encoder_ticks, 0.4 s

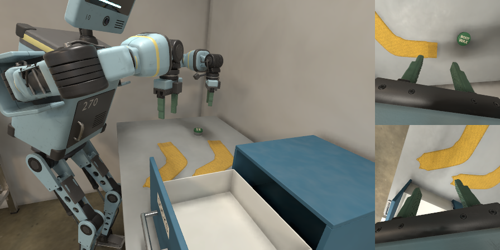R joints 127 29 -86 102 -76 98 -90, 462 -103 280, -1 -1 -100, 28 96 -1, 69. L joints 125 39 -96 79 -81 94 -127, 580 267 237, -1 0 -100, -23 97 1, 57. Torso joints 435. Base. Camera 653 -749 500, -16 92 -37, 98 20 5
3488,2375,1067,3205,1181,3162,1028,69,3470,2492,961,2943,1124,3119,600,57,435,0,0,2048

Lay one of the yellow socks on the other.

3423,2297,1001,3036,1100,3092,1025,52,3367,2416,940,2792,1077,3028,601,37,435,0,0,2048
